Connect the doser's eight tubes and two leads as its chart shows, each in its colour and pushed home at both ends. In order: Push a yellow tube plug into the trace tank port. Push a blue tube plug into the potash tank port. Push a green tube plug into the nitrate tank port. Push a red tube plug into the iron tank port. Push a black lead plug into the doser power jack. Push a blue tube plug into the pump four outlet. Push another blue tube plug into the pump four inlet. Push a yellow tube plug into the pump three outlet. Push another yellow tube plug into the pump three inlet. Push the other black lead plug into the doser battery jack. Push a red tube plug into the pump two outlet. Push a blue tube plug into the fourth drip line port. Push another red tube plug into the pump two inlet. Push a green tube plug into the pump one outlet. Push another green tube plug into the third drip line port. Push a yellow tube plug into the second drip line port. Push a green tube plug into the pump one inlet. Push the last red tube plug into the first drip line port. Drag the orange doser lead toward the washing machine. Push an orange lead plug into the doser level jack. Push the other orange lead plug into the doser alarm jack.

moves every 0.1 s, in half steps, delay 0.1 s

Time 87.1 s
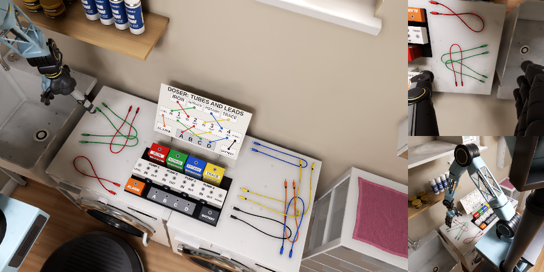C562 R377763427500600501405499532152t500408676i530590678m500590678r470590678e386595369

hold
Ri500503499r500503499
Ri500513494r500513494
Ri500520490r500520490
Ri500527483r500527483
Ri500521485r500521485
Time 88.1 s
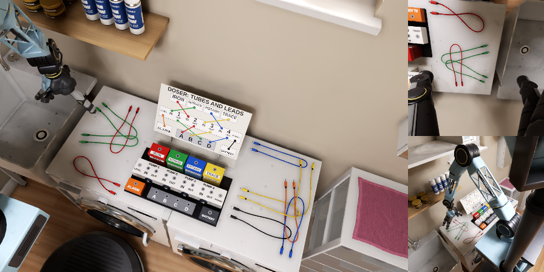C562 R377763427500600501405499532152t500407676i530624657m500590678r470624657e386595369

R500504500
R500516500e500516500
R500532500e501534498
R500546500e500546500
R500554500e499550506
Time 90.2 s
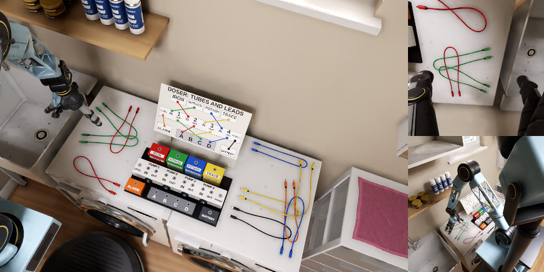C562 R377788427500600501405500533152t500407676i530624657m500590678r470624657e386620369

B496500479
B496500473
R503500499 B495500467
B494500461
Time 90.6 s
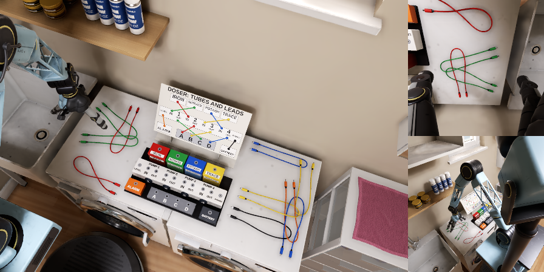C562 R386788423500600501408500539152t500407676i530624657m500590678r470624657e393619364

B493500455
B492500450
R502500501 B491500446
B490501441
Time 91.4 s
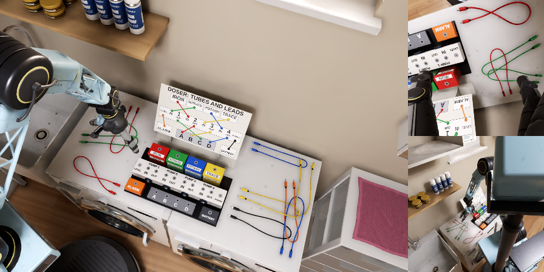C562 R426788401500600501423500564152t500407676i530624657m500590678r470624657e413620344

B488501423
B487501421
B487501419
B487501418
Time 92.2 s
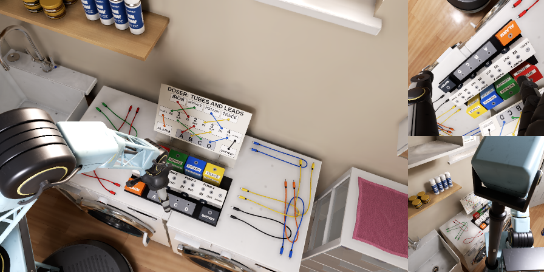C562 R469788346500600501461499592152t500407676i530624657m500590678r470624657e432620301

B487501418
B487501420
B487501422
B488501425
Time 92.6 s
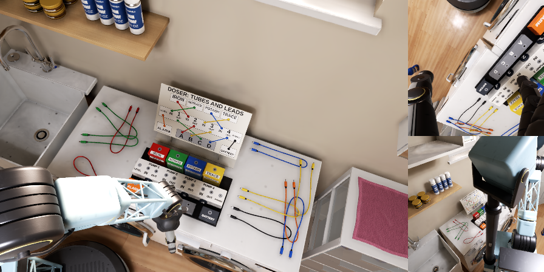C562 R480788312500600501484499599152t500407676i530624657m500590678r470624657e433620276

R500500500 B488501428
B489501432
B489501436
B490501440
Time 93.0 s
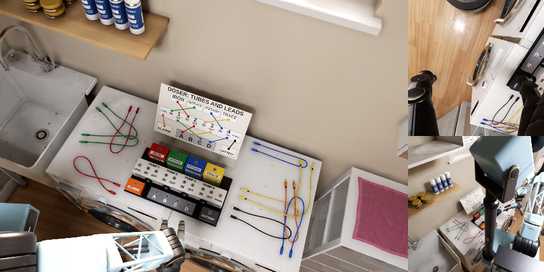C562 R483788276501600501507499600152t500407676i530624657m500590678r470624657e428620250

B491501444
B492501449
B493501454
R501500503 B494501460
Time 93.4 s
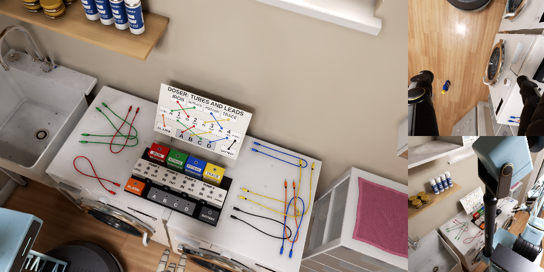C562 R480788252501600501523499597152t500407676i530624657m500590678r470624657e422620236

B495501465
B495500471
B496500477
R499498502 B497500484
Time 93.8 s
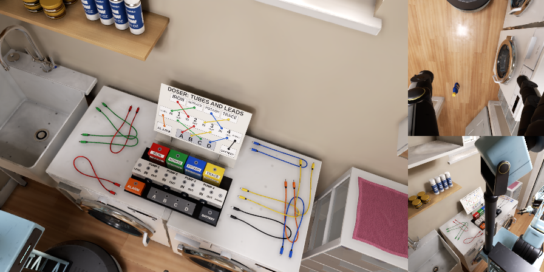C562 R477788240501600500532499595152t500407676i530624657m500590678r470624657e419620230

B499500490
R501500503
B506500499
B515500500
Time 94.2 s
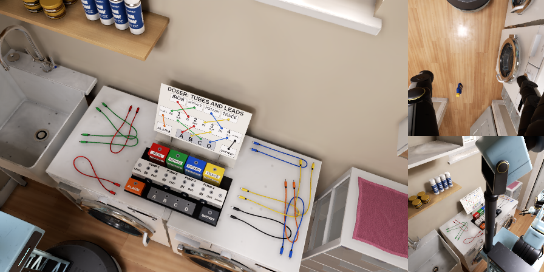C562 R475788235501600500535499594152t500407676i530624657m500590678r470624657e417619227

B525500499
B535500498
B544500498
B552500499
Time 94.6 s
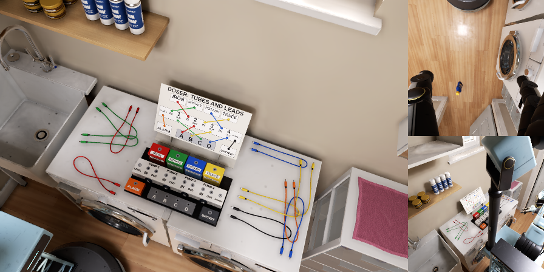C562 R486788232501600500534500594152t500407676i530624657m500590678r470624657e431619223

B558500499
B564500499
B568500499
B570500500
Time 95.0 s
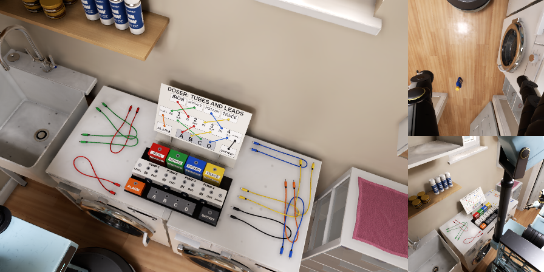C562 R506788224501600500535500594152t500407676i530624657m500590678r470624657e448619216

B571500500
B571500500
B569500500
B564500500
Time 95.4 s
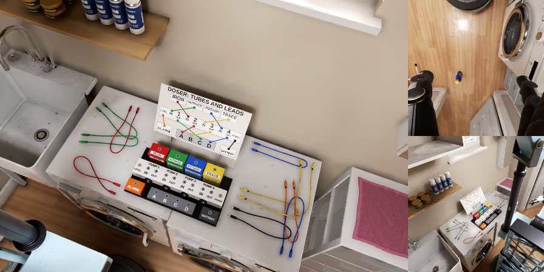C562 R534788213501600500535499594152t500407676i530624657m500590678r470625657e476620206

B559500500
B553500500
B545500500
B536500500
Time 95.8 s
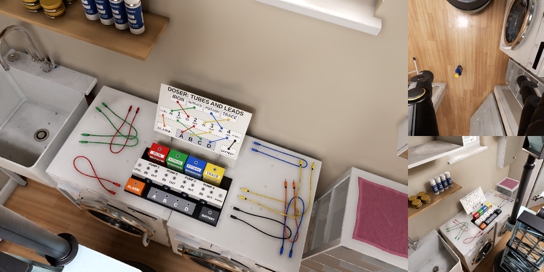C562 R560788204501600500535499594152t500407676i530624657m500590678r470624657e504620195

B527500500
B517500500
hold
B501500505
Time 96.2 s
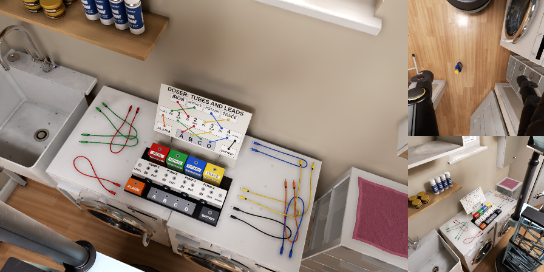C562 R569788200500600500535500594152t500407676i530624657m500590678r470624657e511620192

B500500513
B501500521
R502502501 B501500528
R499500502 B501500535
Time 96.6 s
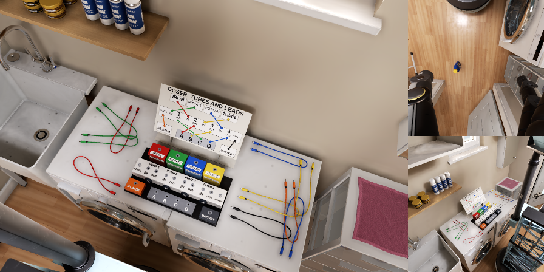C562 R570788204501600500532499595152t500407676i530624657m500590678r470624657e512620195

B502500542
B503500549
B503500555
R501500503 B503500561
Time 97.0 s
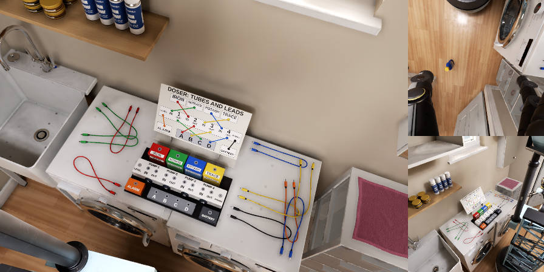C562 R572788222501600500521499598152t500407676i530624657m500590678r470624657e516619206

B503500566
B504500570
B504500573
B504500577
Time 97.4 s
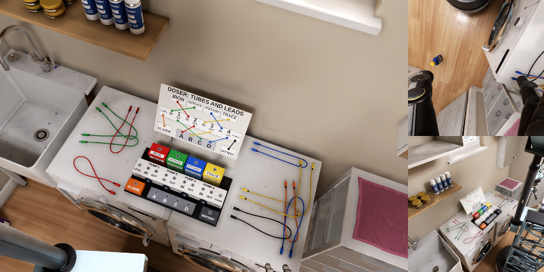C562 R572788251501600501502499600152t500407676i530624657m500590678r470624657e519620224

B504500579
B505500581
R500500500 B505500582
B505500582
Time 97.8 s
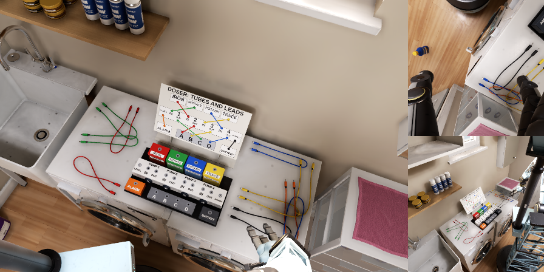C562 R564788285500600501479500598152t500407676i530624657m500590678r470624657e519620247

B505500581
B504500580
B504500578
B504500575
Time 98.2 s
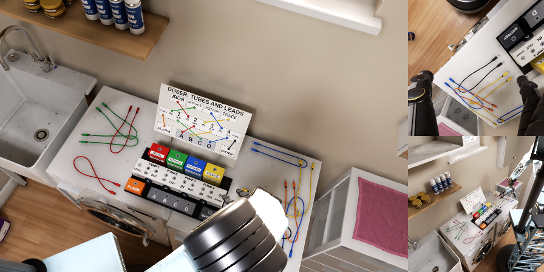C562 R548788317500600501457500590152t500407676i530624657m500590678r470624657e513620270

B504500571
B504500566
B504500561
R501500498 B503500556
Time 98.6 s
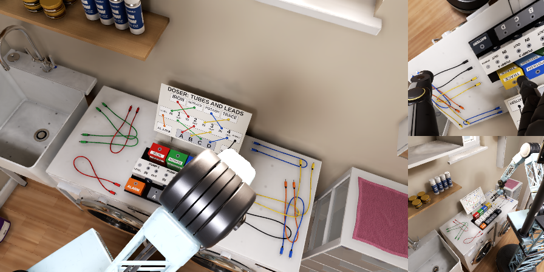C562 R525788344500600501437500578152t500407676i530624657m500590678r470624657e501620292

B503500550
B503500543
R501500498 B502500536
B501500529
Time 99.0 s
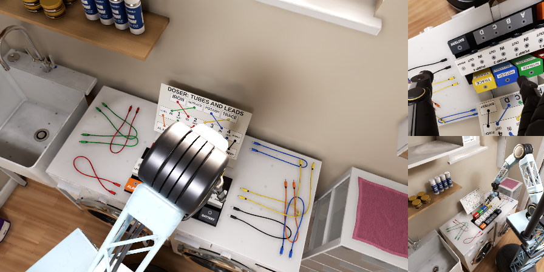C562 R510788356500600501428500569152t500407676i530624657m500590678r470624657e494620300

B501500521
R501498498 B501500513
R505500498 B502500506
B510500501
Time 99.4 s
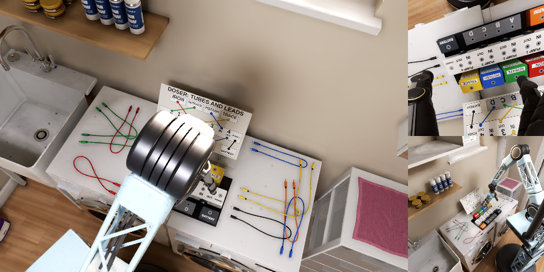C562 R502788362500600501423500564152t500407676i530624657m500590678r470624657e490619305

B525500499
R503502504 B538500500
B543500501
B537500500
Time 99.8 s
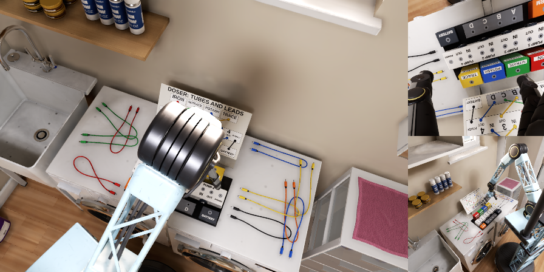C562 R508788369500600501423499564152t500407676i530624657m500590678r470624657e496619311

B522500500
hold
hold
hold
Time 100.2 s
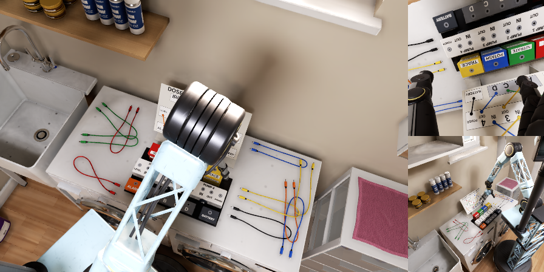C562 R514788377500600500423499564152t500407676i530624657m500590678r470624657e503620319

hold
hold
hold
hold
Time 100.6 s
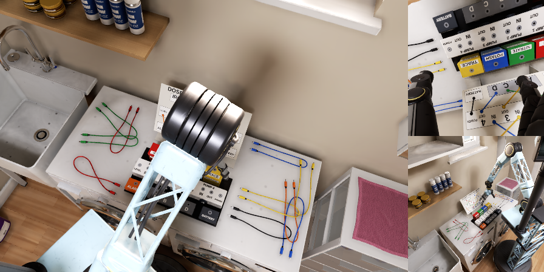C562 R515788377500600501423499564152t500407676i530624657m500590678r470624657e502620319

hold
R518494485496512503500t500502500m500498500
R536484468493526508500t500505500m500495500
R557476451490540513500t500508500m500492500
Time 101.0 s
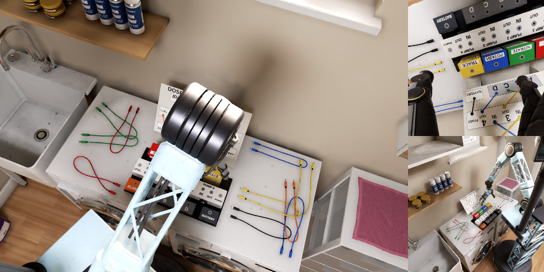C562 R515788376500600500425500566152t500408676i530625657m500590678r470625657e503619318

R572474441489548517500t500510500m500490500
R577472435488554518500t500510499m500490499
R579470432488556521500t500509499m500490499
R581468428490558522500t500507500m500490500
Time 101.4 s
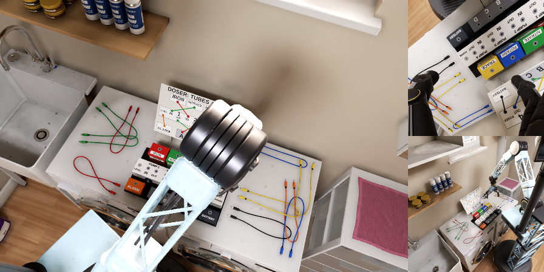C562 R529783364488599494451499587135t500419676i530625657m500577678r470625657e512619308

R584470428494558524500t500506500m500490500
R584470428495558525500t500507500m500489500
R584470428497558526500t500507500m500489500
R582470427501558523500t500508499m500489500
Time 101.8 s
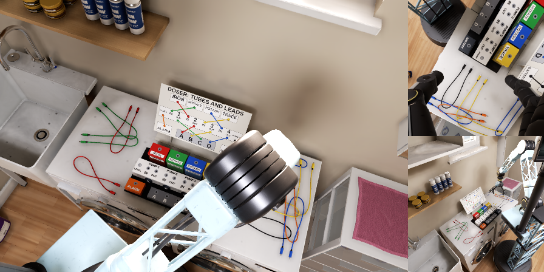C562 R548775347468595499497500600111t500429676i530625657m500563678r470625657e526620290

R583472425505558524500t500508499m500489500
R581470424507558524500t500508500m500488500
R583470425508558523500t500509500m500488495
R581472424511558522500t500509500m500488489
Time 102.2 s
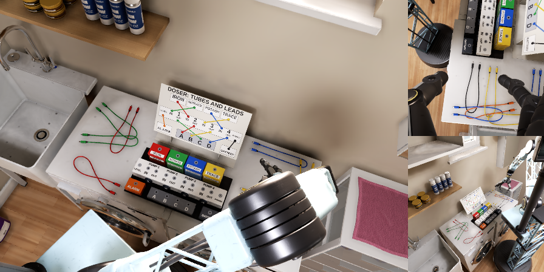C562 R563769334457589516534499594091t500436676i530625657m500551678r470625657e532621277

R578472425513558521500t500510500m500489485
R579472423515558518500t500509500m500491487
R579472423518558517500t500509497m500491493
R577472424519558515500t500510492m500490497
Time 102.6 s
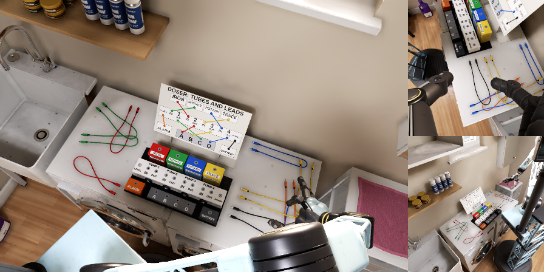C562 R580763319457580542569500572065t500447676i530625657m500535663r470625657e537623260

R576472425520558513500t500511487m500490499
R571474430520554509500t500511485m500489500
R563476436519548506500t500510489m500495500
R549482449516540504500t500509494m500495500
